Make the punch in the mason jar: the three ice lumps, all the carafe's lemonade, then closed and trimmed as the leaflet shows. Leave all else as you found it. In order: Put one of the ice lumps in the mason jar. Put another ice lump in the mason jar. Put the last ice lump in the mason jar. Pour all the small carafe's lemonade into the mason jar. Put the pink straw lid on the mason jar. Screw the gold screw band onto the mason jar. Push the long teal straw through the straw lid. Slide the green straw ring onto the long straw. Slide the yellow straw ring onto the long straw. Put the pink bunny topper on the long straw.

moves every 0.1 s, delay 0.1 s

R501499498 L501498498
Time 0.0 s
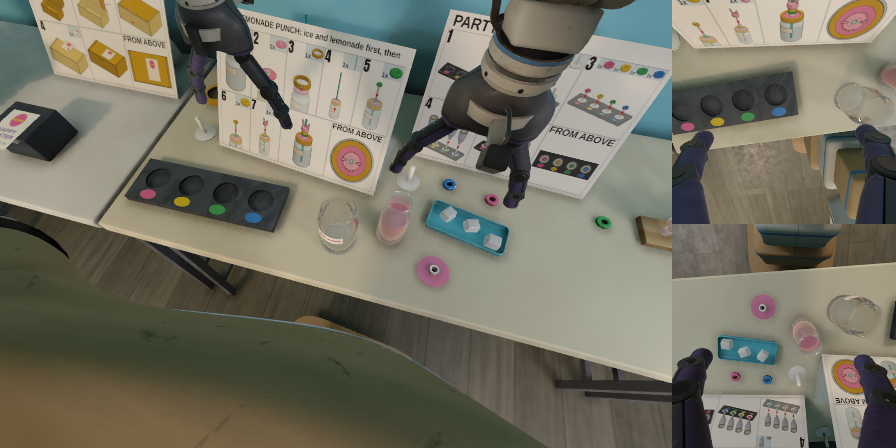C563 R542577303500600500407500536126t500426646i500574647e580494266 L468579338500600500593500464126t500575646i500426647e421495315

hold
hold
L500499499
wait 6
B501504501
B502515505
B505529510
B507543514
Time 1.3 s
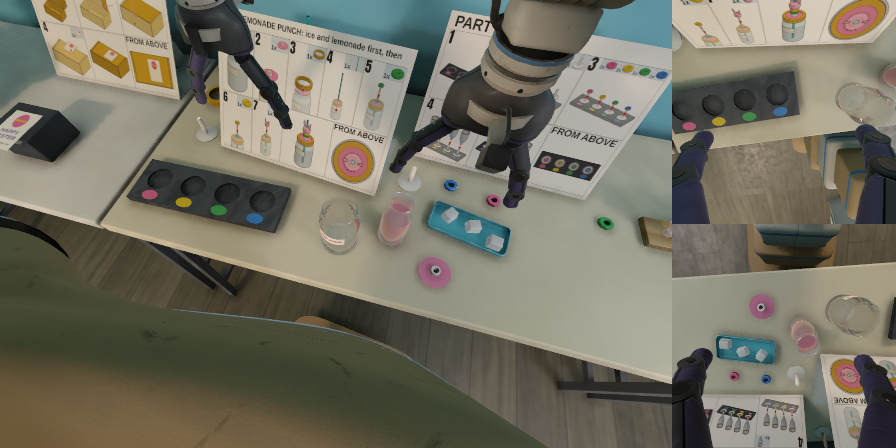C563 R541577303500600500407500536126t500426646i500574647e579494266 L467579339500600500593500464126t500575646i500426647e419495315

B508553518
B509559520
B509559520
B509557519
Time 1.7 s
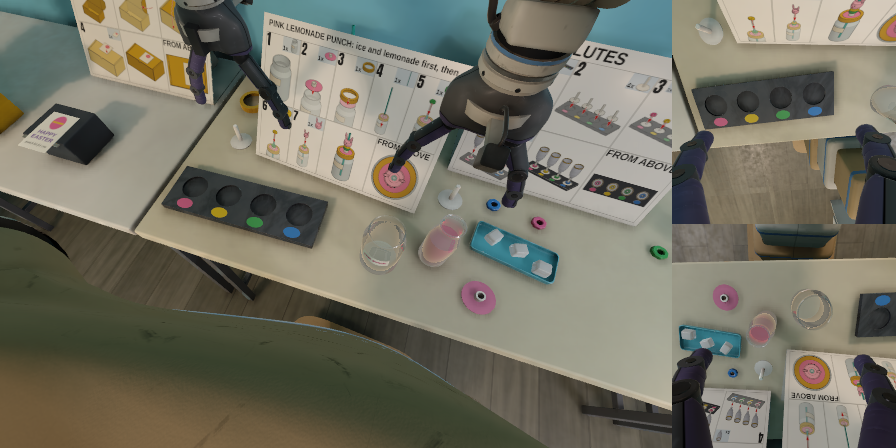C563 R541577303500600500407500536126t500426646i500574647e580494266 L468579339500600500593500464126t500575646i500426647e421495314

B507551518
B506540514
B504528509
B502512504
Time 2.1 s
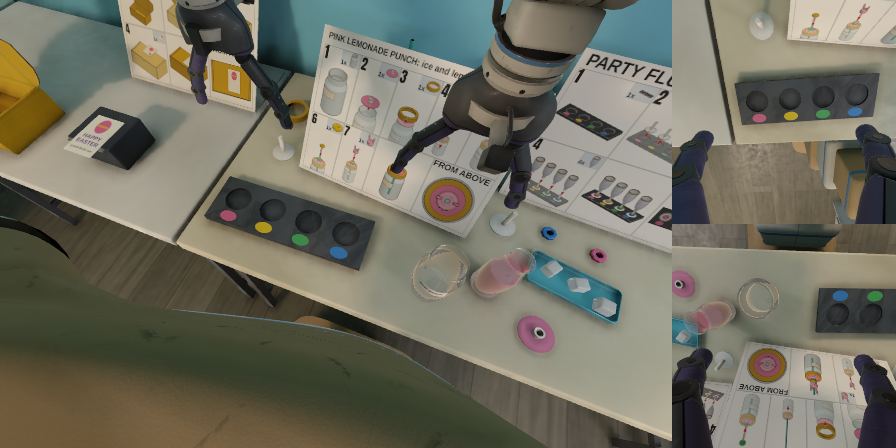C563 R542577303500600500407500536126t500426646i500574647e582494265 L468579338500600500593500464126t500575646i500426647e422494314

R503499497
hold
hold
hold
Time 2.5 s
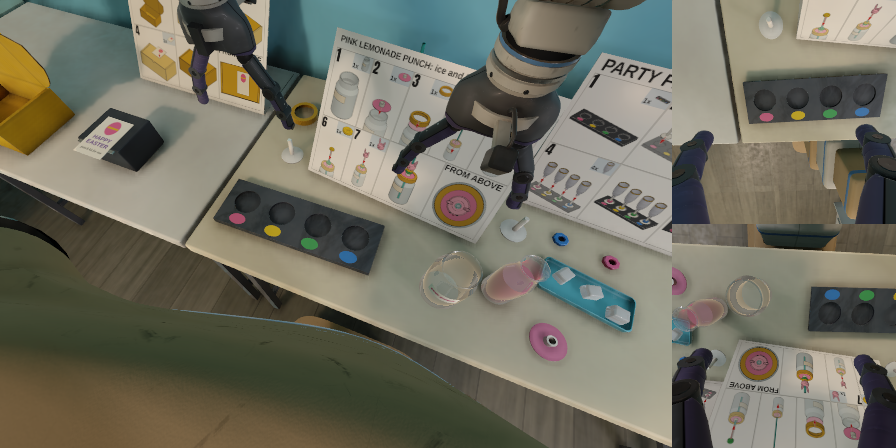C563 R542577303500600500407500536126t500426646i500574647e581494266 L468578338500600500593500464126t500575646i500426647e421494315

hold
hold
hold
hold
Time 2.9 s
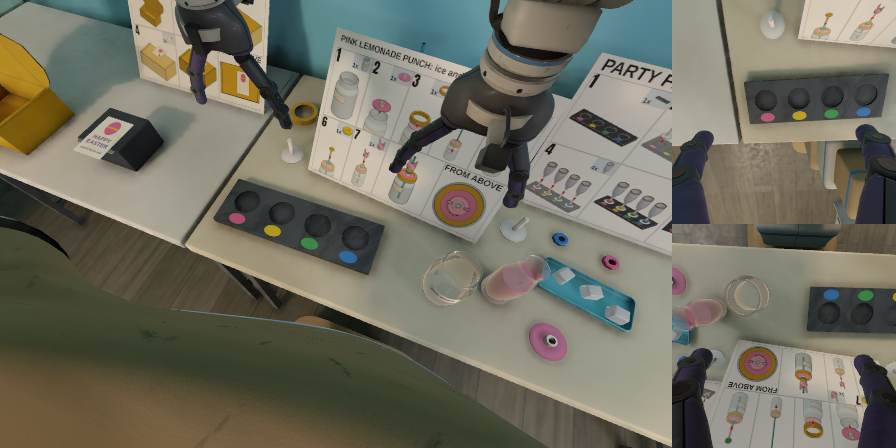C563 R542577303500600500407500536126t500426646i500574647e580494266 L468579338500600500593500464126t500575646i500426647e421495315

hold
hold
R506500497t500510500i500490500
R515502494501500501500t500512500i500488500
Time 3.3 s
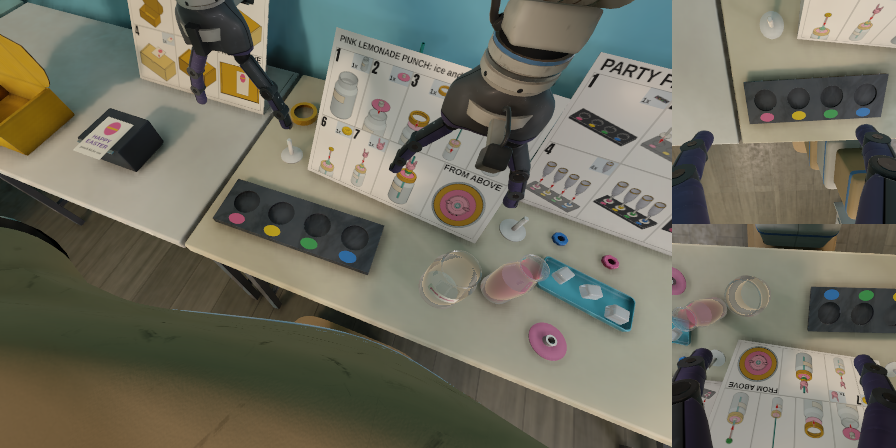C563 R541577303500600500407500536126t500426646i500574647e580494266 L468579338500600500593500464126t500575646i500426647e421495315

R528506491502499503500t500511500i500489500
R540509488503499504500t500508499i500490499
R549513486504499504500t500506500i500489500
R554516485504499504500t500505500i500489500
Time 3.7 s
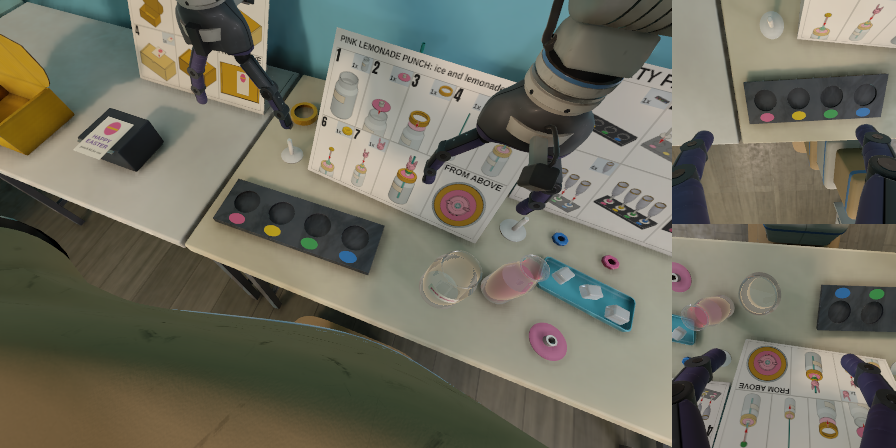C563 R552579301496600503407496535104t500439646i500560647e594495263 L468579338500600500593500464126t500575646i500426647e421495315

R556518486504498504500t500506500i500488500e554514471
R559520488504498504500t500507500i500489497e551517467
R558521491504498504500t500508500i500489492e544520468
R556523494504498503500t500508500i500487485e535522471
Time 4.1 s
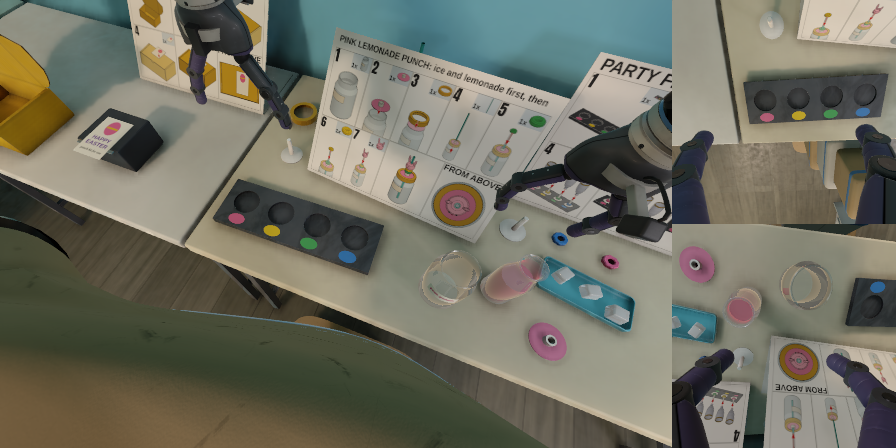C563 R575587296490599509406487533082t500447646i500545646e618502251 L468579339500600500593500464126t500575646i500426647e420495315

R556526495503498501500t500508498i500488487
R553529495502498500500t500508494i500490491
R549532494501497498500t500508491i500497497
R547536493500496496500t500510488i500497499
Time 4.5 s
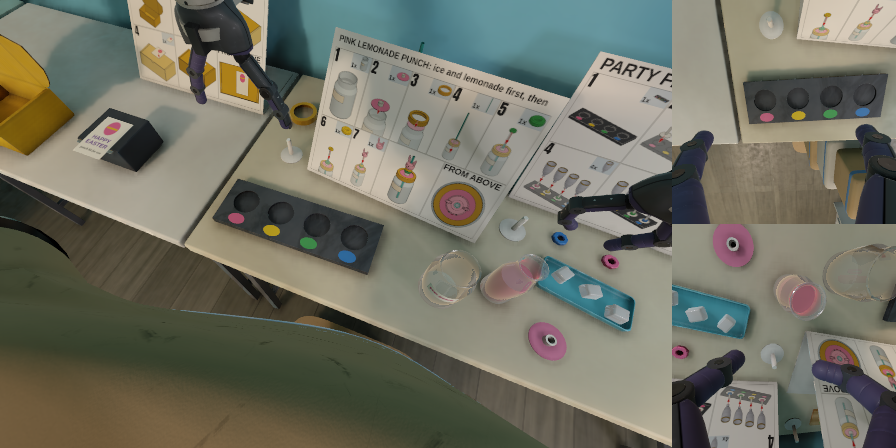C563 R598599294486598512406483529056t500457644i500530632e631511239 L468579339500600500593500464126t500575646i500426647e420495315

R543539491498494494500t500511489i500499500e508525499
R538542488496493493500t500508495
R533545486495492493500t500502503i500491497
R527544486494492493500t500494505i500499500e499529511
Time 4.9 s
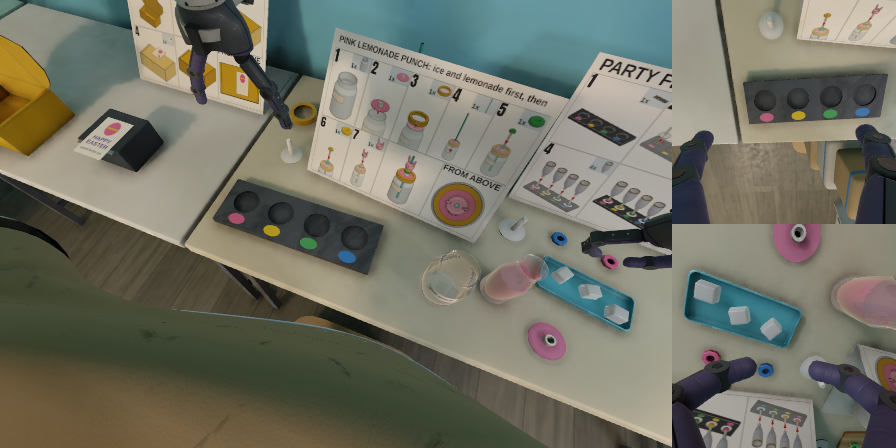C563 R617616291491599508403490522041t500470631i500528631e635522237 L468579339500600500593500464126t500575646i500426647e420495315

R520537489495493494500t500499497i500501500e497525512
R513529492497495495500t500502495e497520510
R507518496t500504495e499516506
R501511498t500503499e499512503
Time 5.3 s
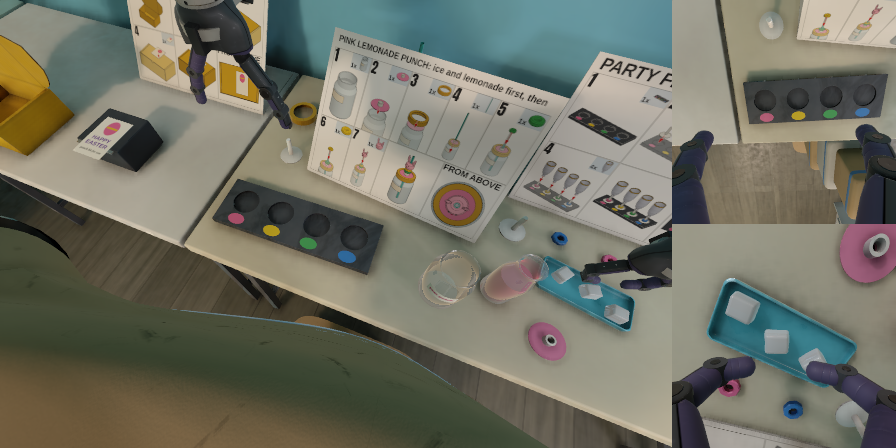C563 R627632286498600500401498512041t500469631i500526630e634531241 L468579339500600500593500464126t500575646i500426647e420495315

R499504499500500499500e498506502
hold
hold
hold
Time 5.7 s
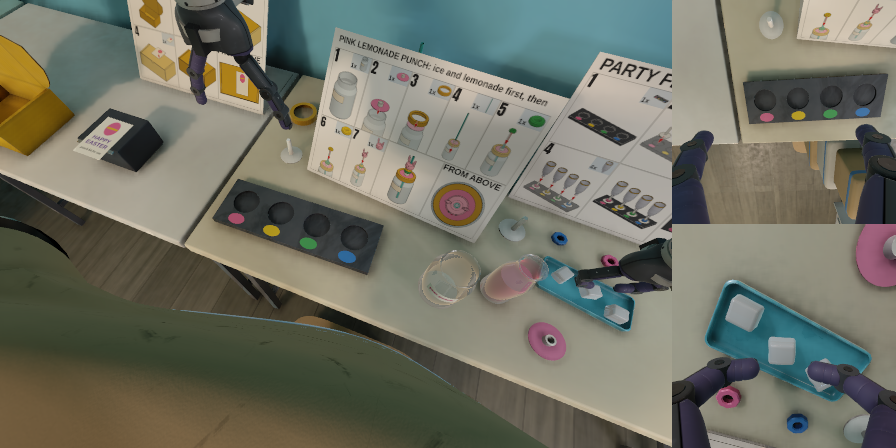C563 R628636285500600500401500512039t500472630i500527630e634534241 L468579338500600500593500464126t500575646i500426647e420495315

hold
hold
R499497498
hold
hold
R499498499
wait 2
R500502499t500499500i500502501
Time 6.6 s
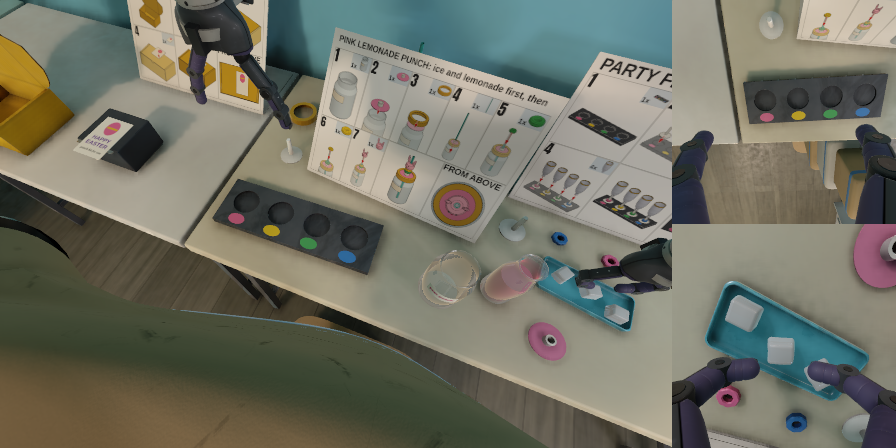C563 R627635285500600500401500512039t500472630i500527630e634534241 L468579339500600500593500464126t500575646i500426647e420495315

R501505499
R501510499i500501500
R501513498
R501513498
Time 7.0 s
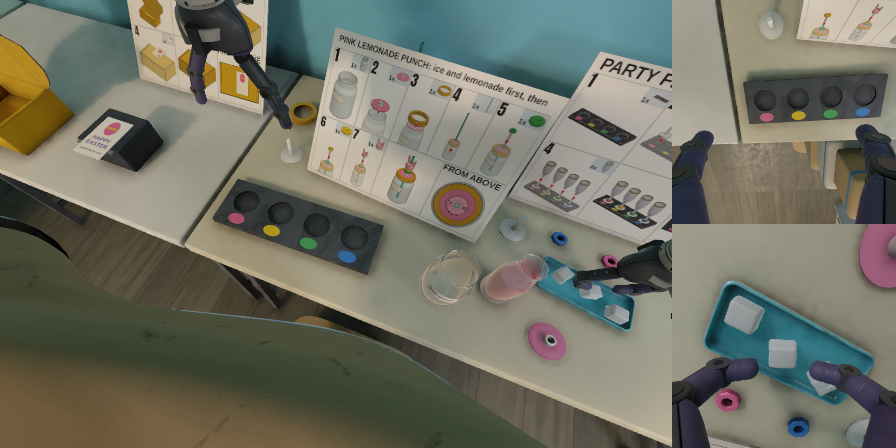C563 R628638285500600500401500512041t500471630i500529631e634536241 L468579339500600500593500464126t500575646i500426647e420495315

R500511498
R500506499
R500503499
hold
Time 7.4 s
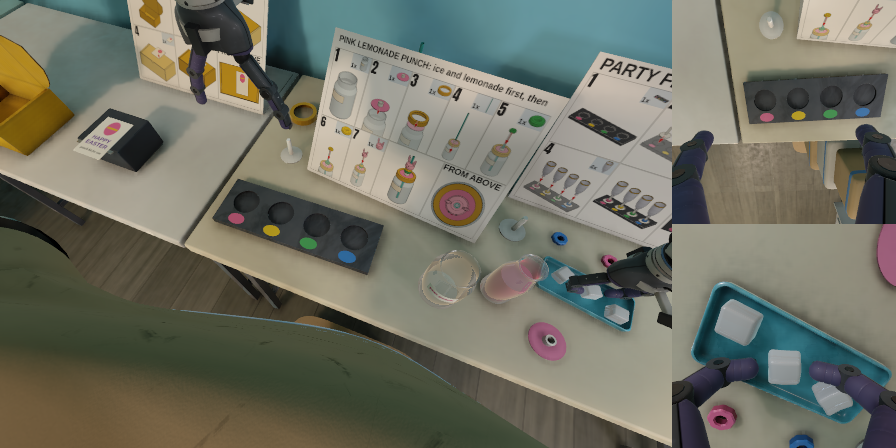C563 R628643285500600500401500512041t500471630i500528630e633539242 L468579339500600500593500464126t500575646i500426647e420495315

hold
hold
Rt500506500i500495500
hold
Ri500495500
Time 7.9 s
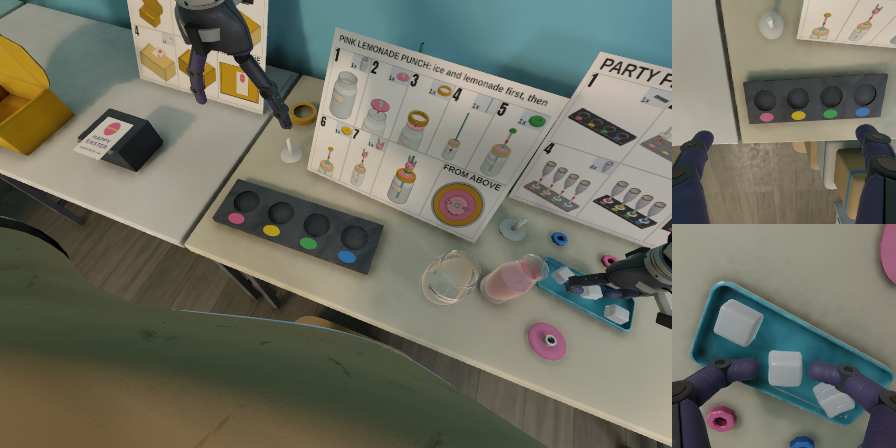C563 R628643285500600500401500512036t500474630i500526630e633539242 L468579339500600500593500464126t500575646i500426647e420495315

Rt500502500i500495500
Rt500502500i500495500
Ri500495500
Rt500503500i500495500
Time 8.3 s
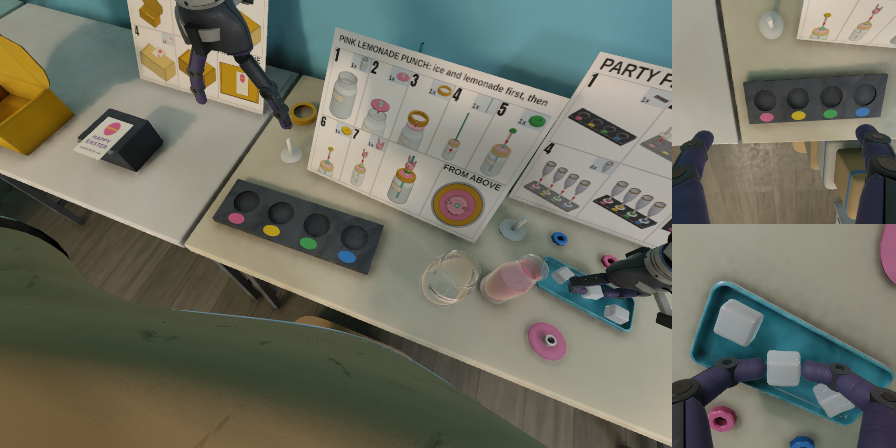C563 R628643285500600500401500512026t500478630i500520630e633539242 L468579339500600500593500464126t500575646i500426647e420495315

Rt500501500i500498500
Rt500504497i500493496
Rt500509494i500485491
Rt500513492i500479487
Ri500480489
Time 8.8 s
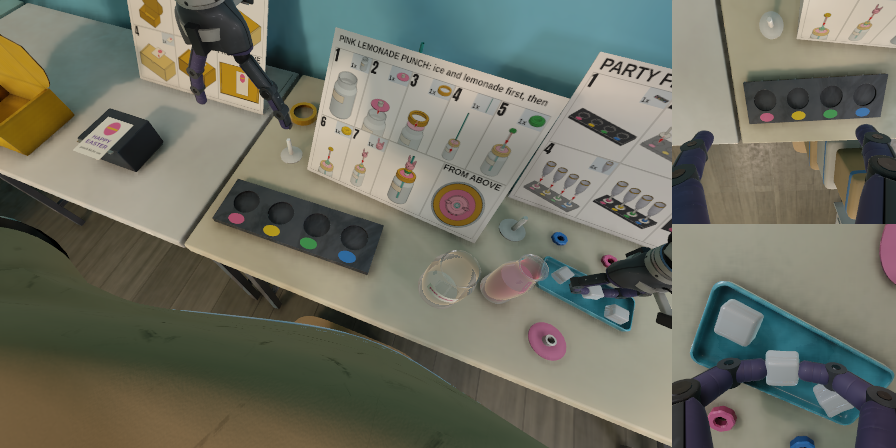C563 R628643285500600500401500512022t500479629i500518630e633539242 L468579339500600500593500464126t500575646i500426647e420495315

R499499499500502500500t500514493i500479488
R498499499500505500500i500479489
R498500498500508500500
R498502498500509500500
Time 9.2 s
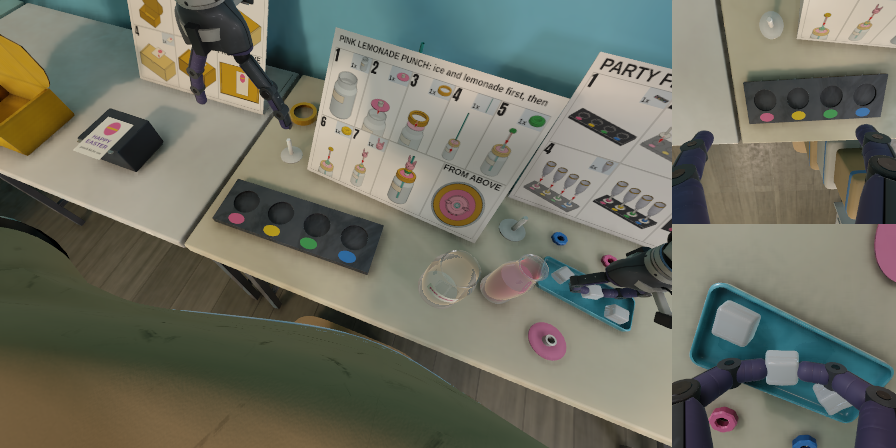C563 R628643285500600500401500516022t500479630i500518630e633539242 L468579339500600500593500464126t500575646i500426647e420495315

R498505497500508500500
R499508498
R500508498
R500507498
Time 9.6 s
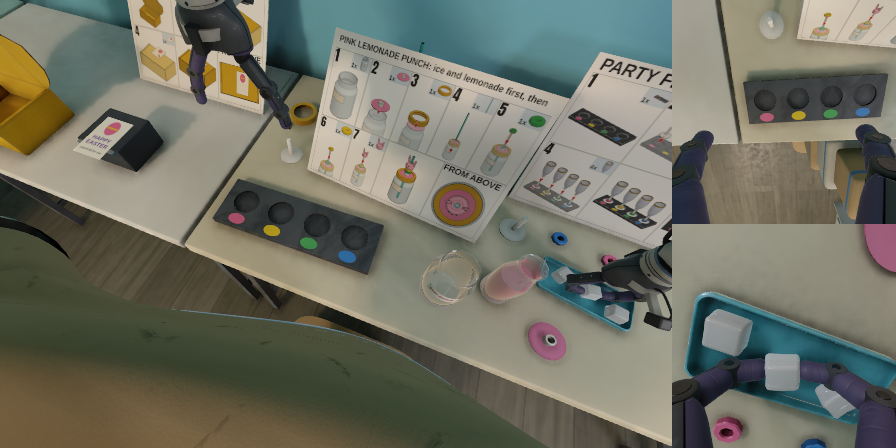C563 R628645285500600500403500525022t500479630i500518630e634541242 L468579339500600500593500464126t500575646i500426647e420495315

R499504498
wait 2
R499502498
R499499498
R499493498
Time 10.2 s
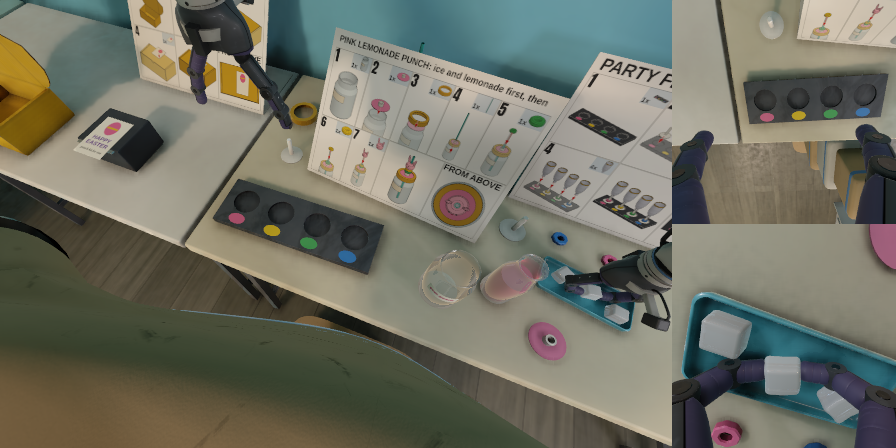C563 R628646285500600500403500525022t500480629i500518629e633541242 L468579339500600500593500464126t500575646i500426647e420495315

R499486499
R497475499501500500500
R492466499502499501500
R486458498504497501500
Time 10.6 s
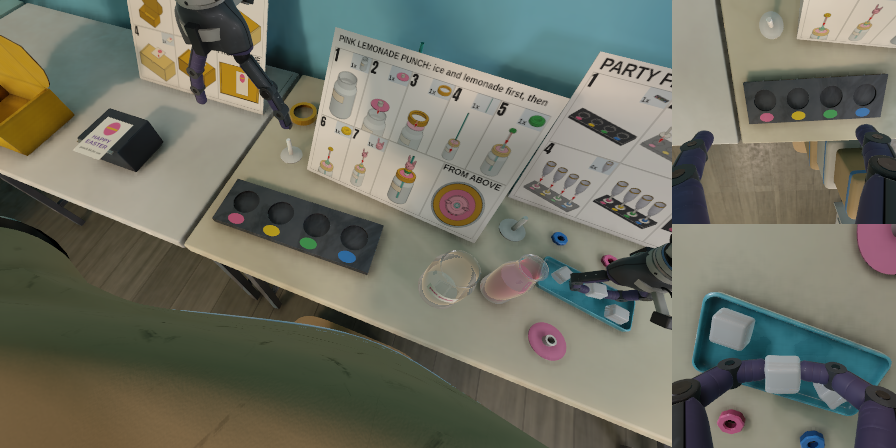C563 R627640285500600501403500525022t500480629i500518630e634538240 L468579338500600500593500464126t500575646i500426647e420495315

R480453498505495501500e507474485
R474451498506493501500e503474488
R468451499506491502500e502476489
R463454498505490502500e498478496
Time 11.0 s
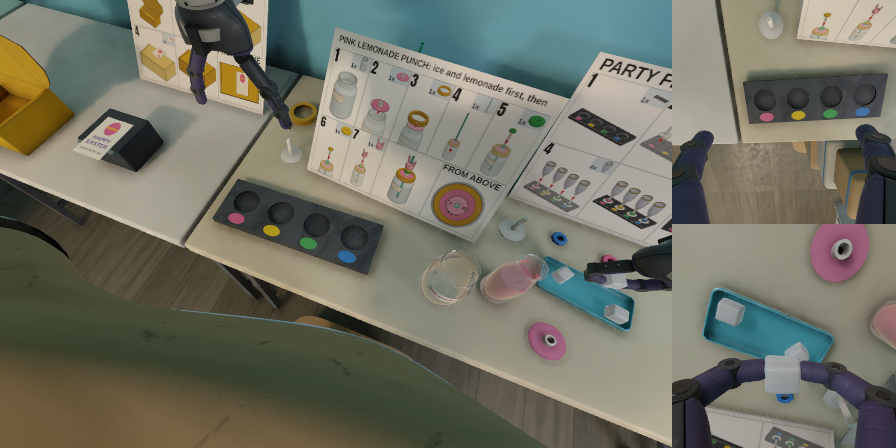C563 R620622284498600508402497518022t500480629i500518630e637528233 L468579339500600500593500464126t500575646i500426647e420495315

R458459497503488501500
R452463497502486500500
R449471497500485499500
R446478498498484498500
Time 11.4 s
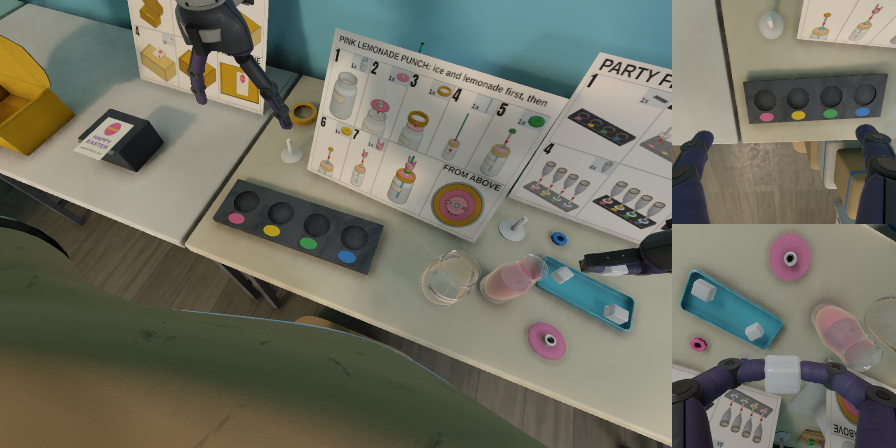C563 R602605284496599514400496501022t500480629i500518630e636519234 L468579339500600500593500464126t500575646i500426647e420495315

R443485499497484498500i500478487
R441494502495484498500e462485547
R442501504494485498500
R446507507495487498500
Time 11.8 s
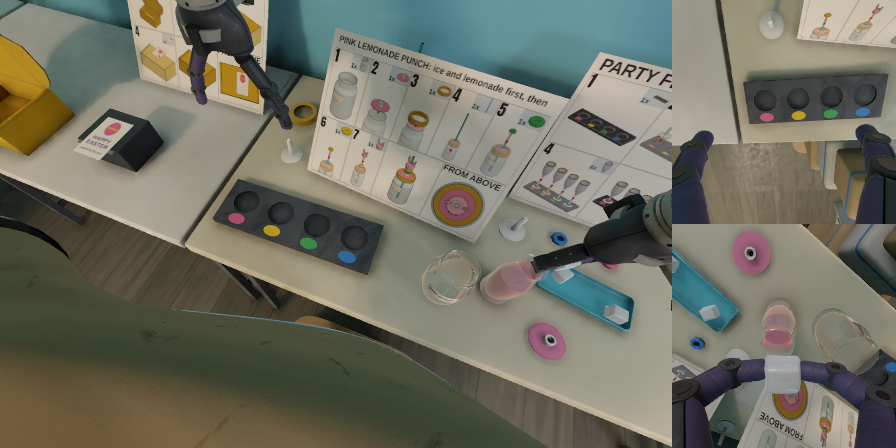C563 R579598284497600509403499478022t500480629i500518630e624511250 L468579339500600500593500464126t500575646i500426647e420495315

R450512507495488498500
R462515506496492499500
R474515504497495499500
R488511501499497500500
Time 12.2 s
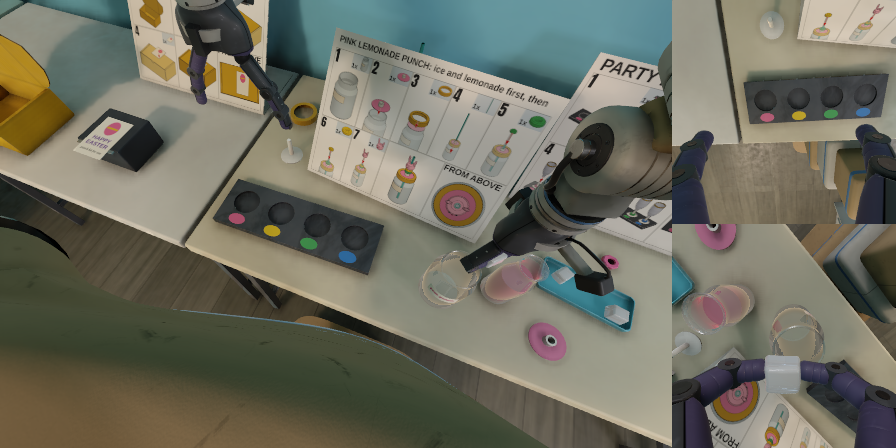C563 R559603286499600501407500462022t500480629i500518630e605513267 L468579339500600500593500464126t500575646i500426647e421495315

R496507499
R500503499
hold
hold
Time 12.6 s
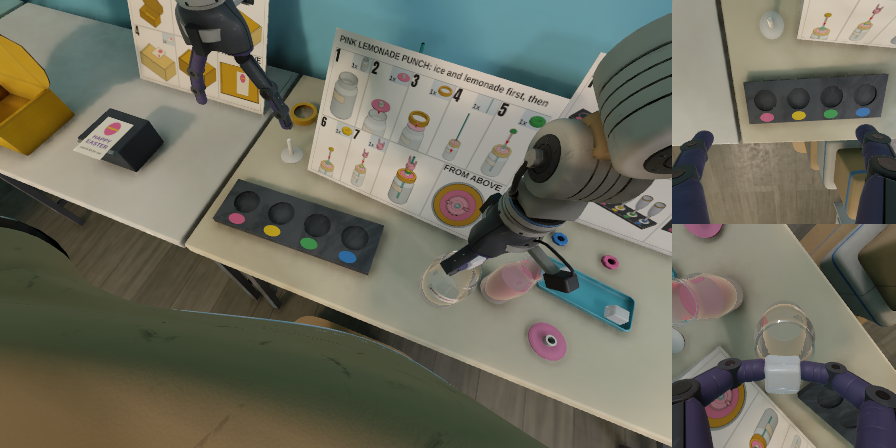C563 R556607287500600500409500460022t500480629i500518630e601516270 L468579338500600500593500464126t500575646i500426647e421495315

hold
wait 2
R502499498
hold
hold
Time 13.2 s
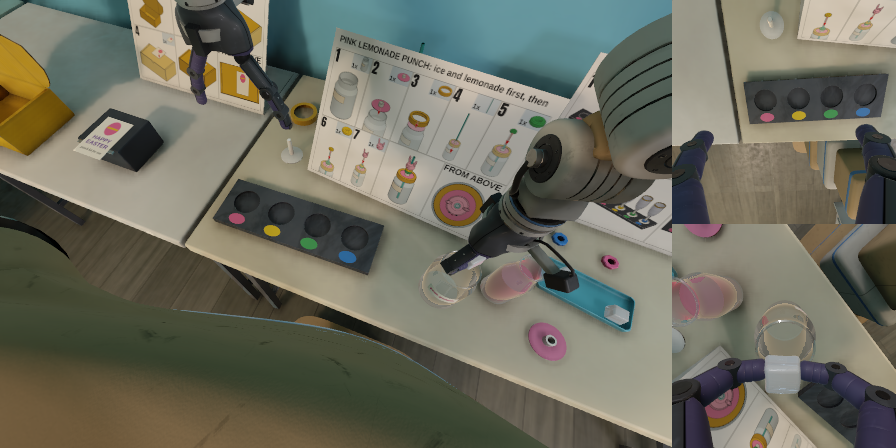C563 R556607287500600500408500460022t500480629i500518630e602516269 L468579339500600500593500464126t500575646i500426647e421495315

hold
R500501499
R500503499
R500506498
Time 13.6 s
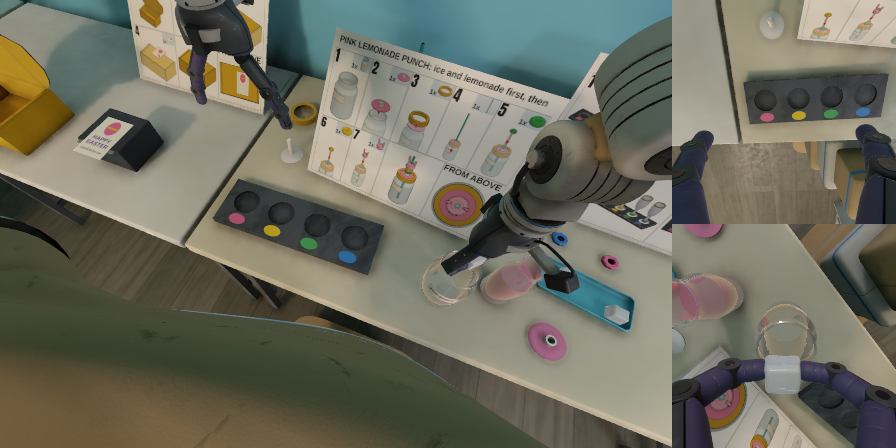C563 R556608287500600500409500460022t500480629i500518630e602516269 L468579339500600500593500464126t500575646i500426647e421495315

R499509498
R499512499
R499512499t500513494
R499510499
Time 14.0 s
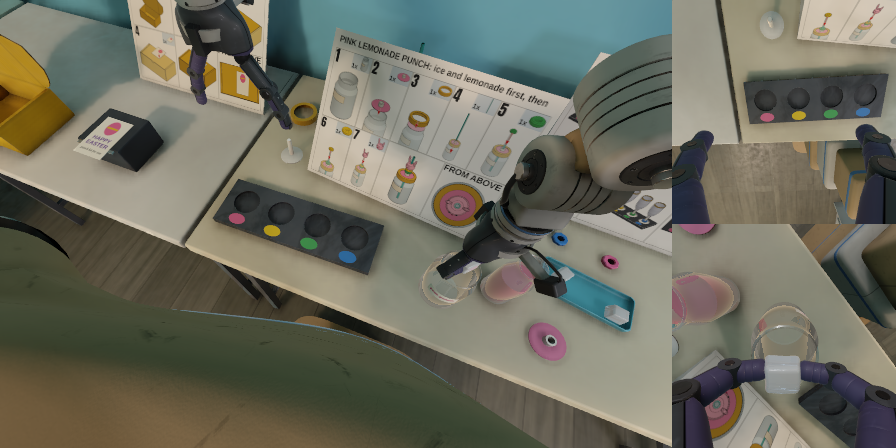C563 R556612287500600500408500460022t500480629i500518630e601519270 L468579339500600500593500464126t500575646i500426647e421495315

R499507498
R500503499
R501500499
hold
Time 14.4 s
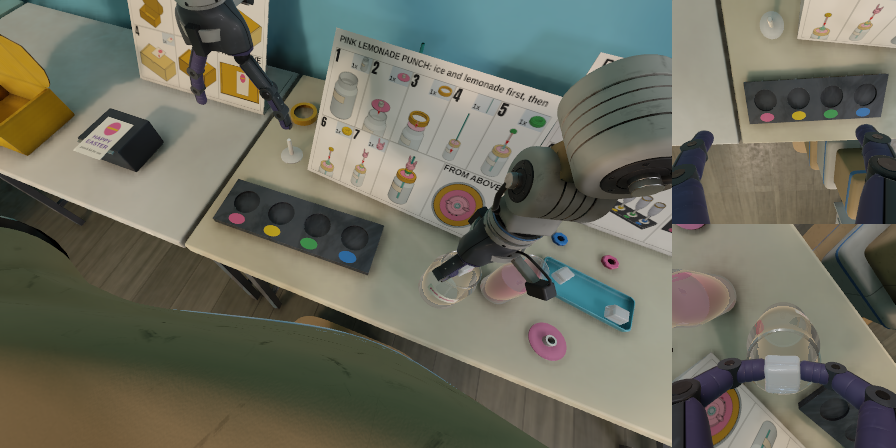C563 R555615287500600500409500460022t500480630i500518630e600522271 L468579339500600500593500464126t500575646i500426647e421495315

hold
R500498499t500510495i500483490
Rt500503499i500493498
Rt500499500i500501500
R501498499t500497500i500503500
R501495499t500495500i500505500
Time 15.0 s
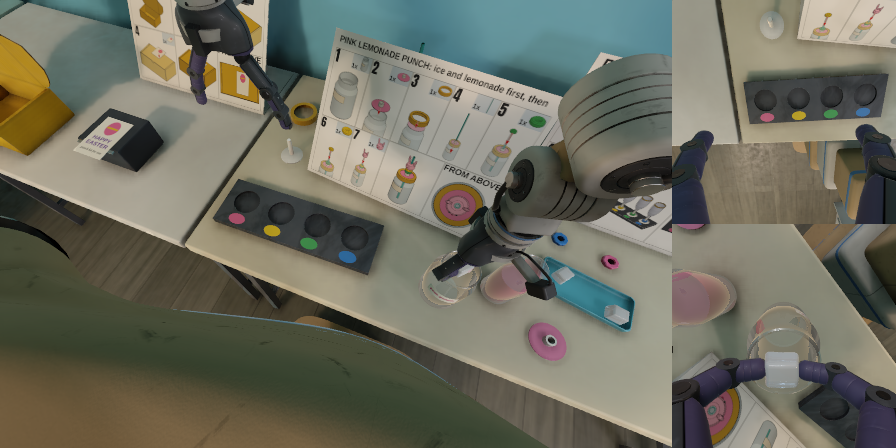C563 R555615287500600500409500460023t500479630i500518630e600522271 L468579339500600500593500464126t500575646i500426647e421495315

R502491500500501499500i500507500e498491499
R506484504500505499500t500498500
R513479509501510500500
R525477516502517500500e514481487
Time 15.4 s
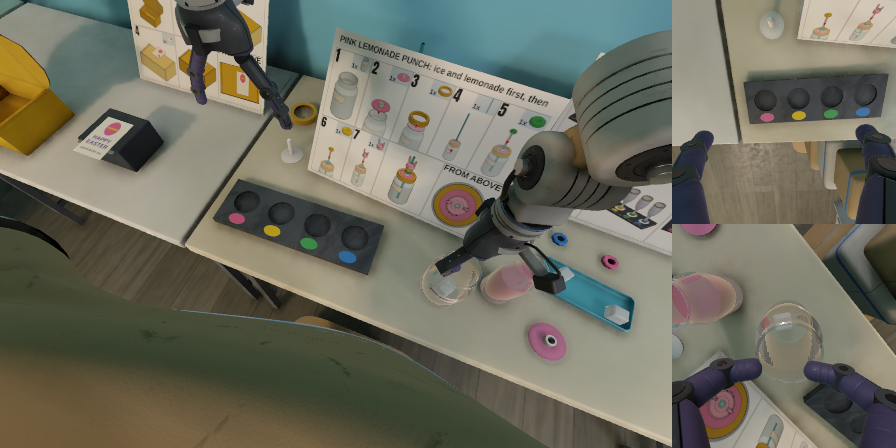C563 R557610289500600500407501464034t500474630i500524630e601518271 L468579339500600500593500464126t500575646i500426647e421495315

R535478521502524500500e516479484
R544483520502528500500e521488483
R551490517503531500500e526498482
R557499511503532500500
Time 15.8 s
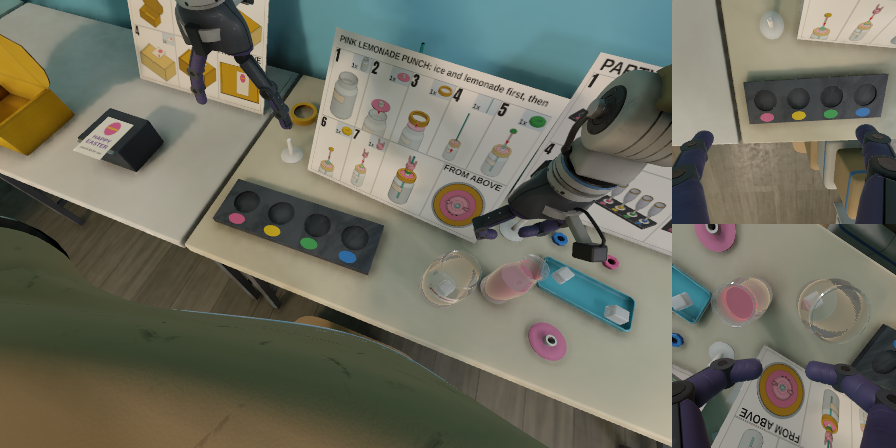C563 R572603298501600503400501499035t500474630i500525630e608511264 L468579339500600500593500464126t500575646i500426647e421495315

R558508505503531501500
R555516499502531501500
R552523496501531501500
R547531493500531501500
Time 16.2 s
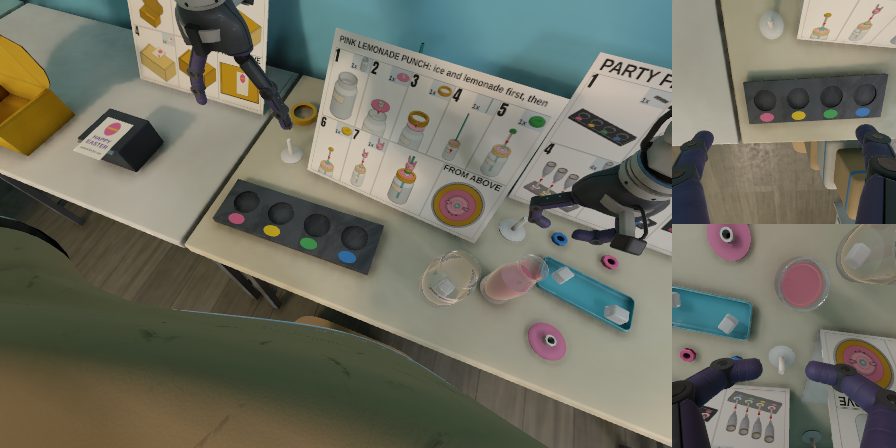C563 R596607300501600506410498544035t500474630i500525630e621516255 L468579339500600500593500464126t500575646i500426647e420495315

R543537491499531501500
R536541489498529501500
R529541489497525501500
R521536490498518501500
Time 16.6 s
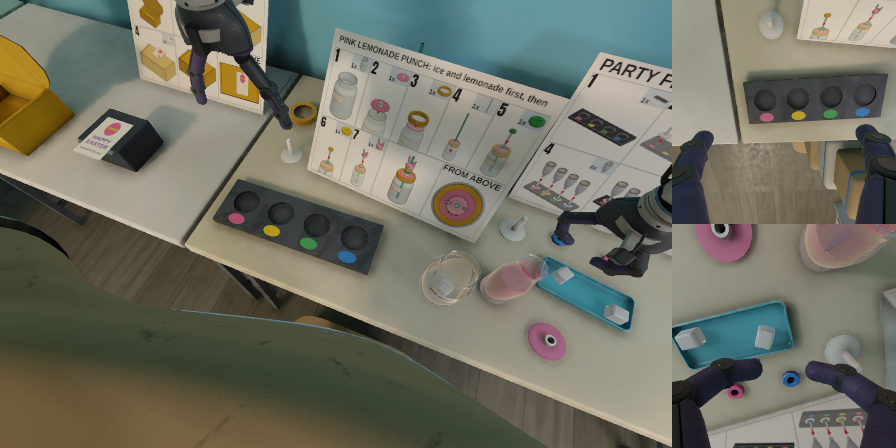C563 R613624296500600502437499578035t500474630i500525630e628527250 L468579339500600500593500464126t500575646i500426647e420495315

R513528493499512500500
R506519496500507500500
R501510498
R499503499
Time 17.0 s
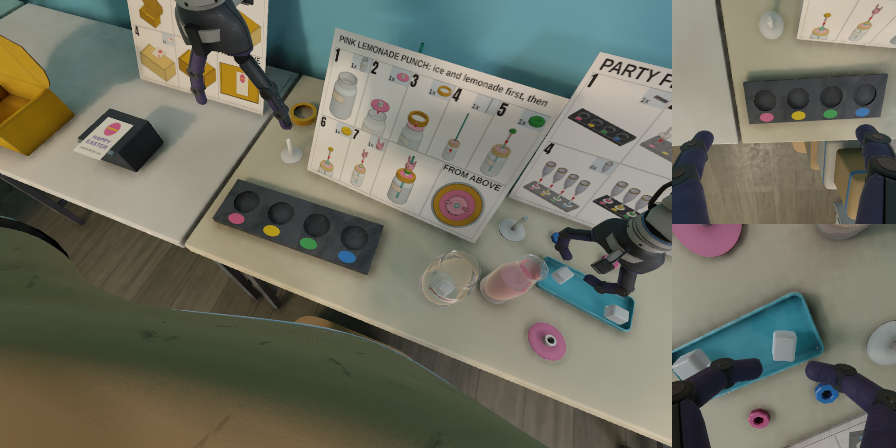C563 R618635294500600500451500587035t500474630i500525630e629536249 L468579338500600500593500464126t500575646i500426647e420495315

hold
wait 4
R499498499
R498498499
hold
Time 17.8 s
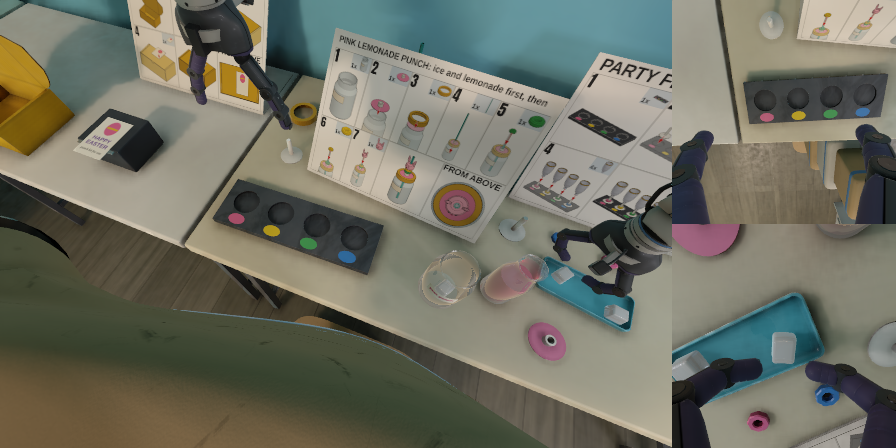C563 R618636294500600500451499587035t500474630i500525630e629537249 L468579338500600500593500464126t500575646i500426647e420495315

hold
hold
R500502499
R499505499
R499509498
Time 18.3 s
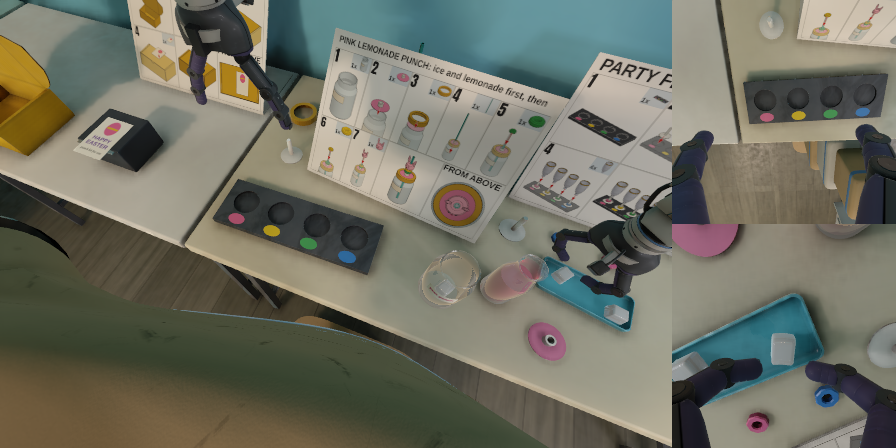C563 R618637294500600500450499587035t500474630i500525630e629537249 L468579338500600500593500464126t500575646i500426647e420495315

R499512498
R500512498500501500500
R500509499
R500506499
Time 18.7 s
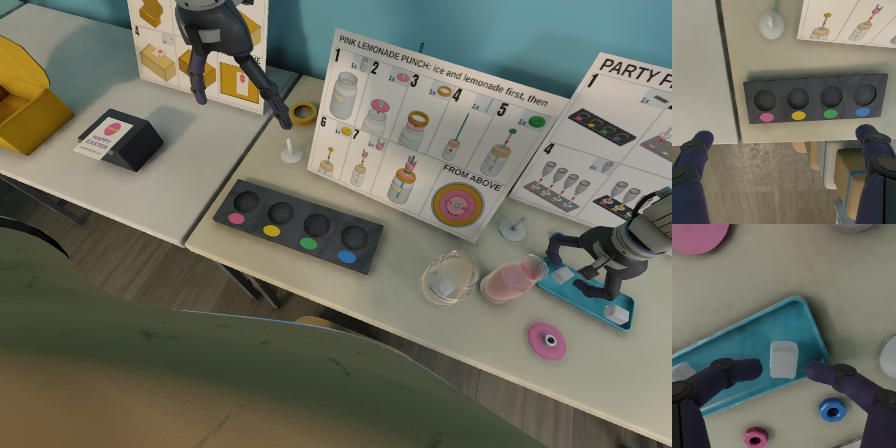C563 R618642294500600500451500587035t500474630i500525630e628540250 L468579338500600500593500464126t500575646i500426647e420495315

R499503499
hold
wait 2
Rt500507500i500495500
hold
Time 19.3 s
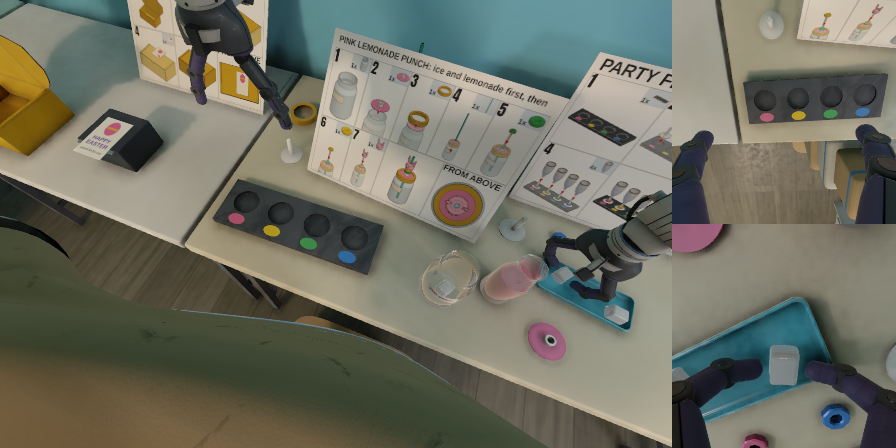C563 R618643294500600500451500587035t500474630i500525630e628541250 L468579338500600500593500464126t500575646i500426647e420495315

hold
Ri500495500
Rt500501500i500495500
Rt500496500i500495500
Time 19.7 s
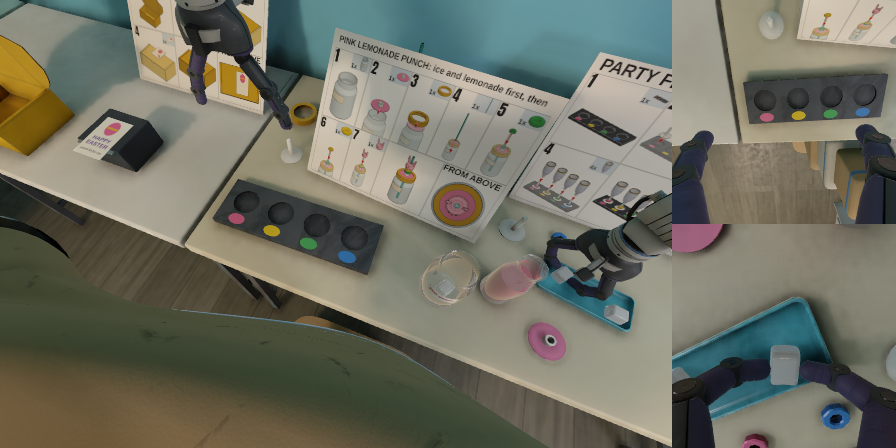C563 R618643294500600500451500587023t500481630i500520630e628541250 L468579338500600500593500464126t500575646i500426647e420495315

Rt500498500i500499500
Rt500504497i500493496
Rt500512494i500485491
Rt500515493i500480488
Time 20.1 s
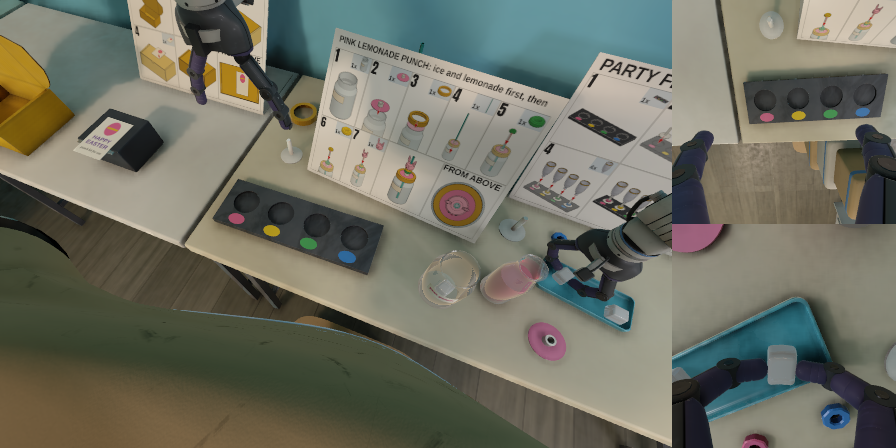C563 R618643294500600500451500587020t500480630i500516630e628541250 L468579338500600500593500464126t500575646i500426647e420495315

R501499498500496500500
R504499496500491500500i500480489
R507499493500483500500
R511500490500475500500e503494497
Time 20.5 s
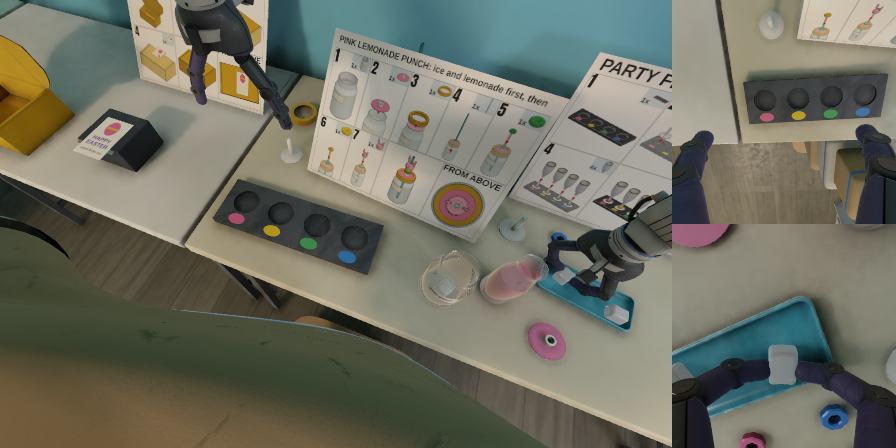C563 R619643293500600500446500584018t500482629i500516629e628541250 L468579339500600500593500464126t500575646i500426647e420495315

R511503491500475500500e501495500
R508506493500483500500e500501500
R504507496500491499500
R502508497
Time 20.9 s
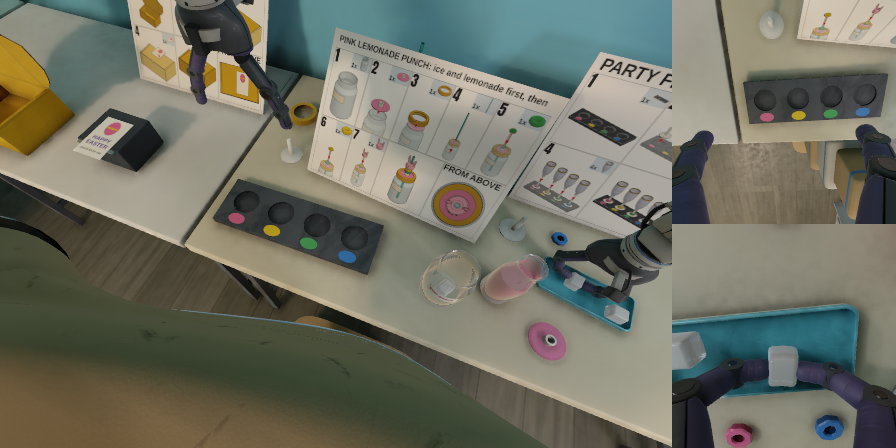C563 R623644291499600500423500564018t500482630i500516630e630539249 L468579339500600500593500464126t500575646i500426647e420495315

R500507498500499500500
hold
hold
hold
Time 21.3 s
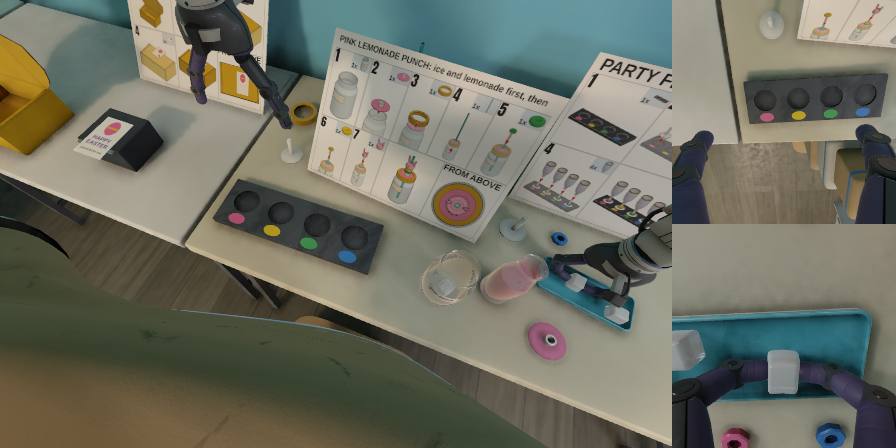C563 R623646291500600500421500561017t500482629i500516629e629540249 L468579339500600500593500464126t500575646i500426647e420495315

R500501498
R500499498
R500493498
R499485499
R496475501501499500500
R492467502501498499500
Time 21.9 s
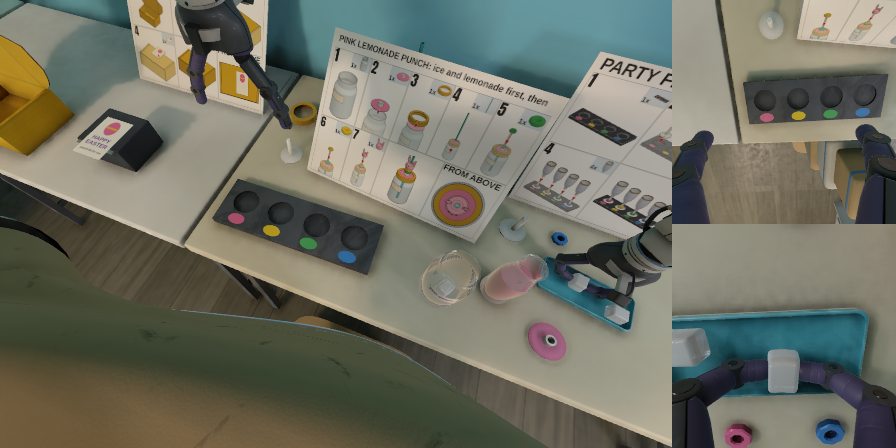C563 R623643290500600500421500561018t500482629i500516630e630538248 L468579339500600500593500464126t500575646i500426647e420495315

R486459504501497499500
R480453506502495499500e497473501
R474451507503492500500e495470502
R469453507503490500500
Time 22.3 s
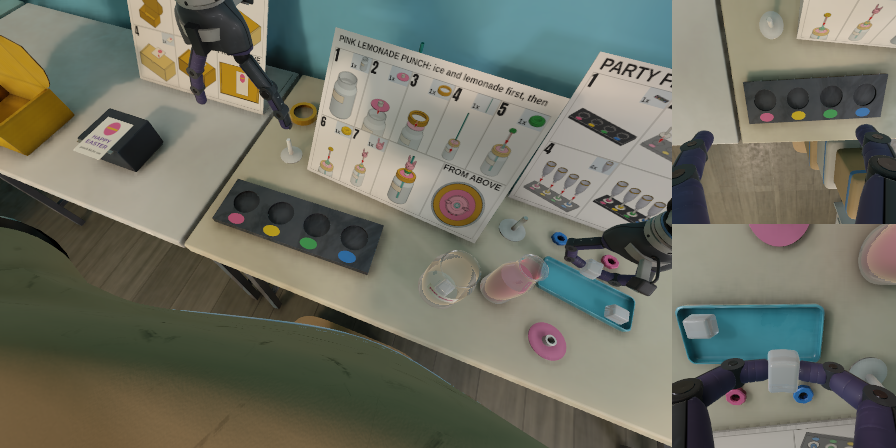C563 R617627292501600503418499557018t500482629i500516630e631529246 L468579338500600500593500464126t500575646i500426647e420495315

R463455506503487500500
R459459504502483500500
R455464501502480501500
R450470499501477501500
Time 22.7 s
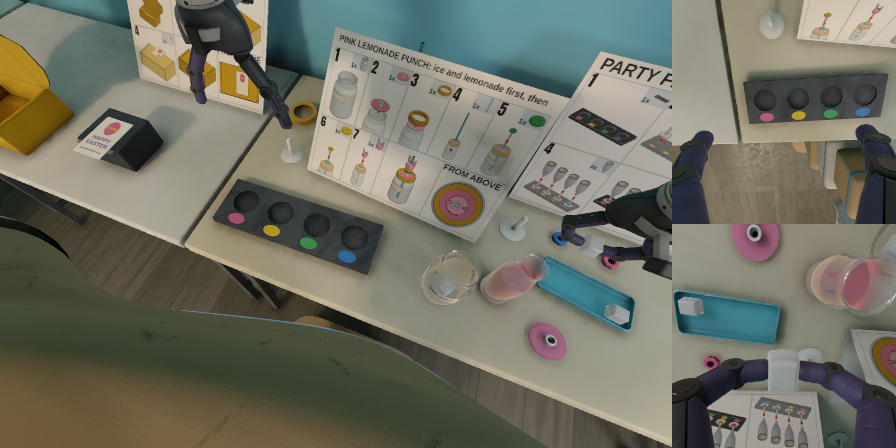C563 R603608295500600508409497541017t500482629i500516630e628517247 L468579339500600500593500464126t500575646i500426647e420495315

R447478496501474501500e479482517
R445486494500472500500
R444496491499472499500
R446507489497474499500
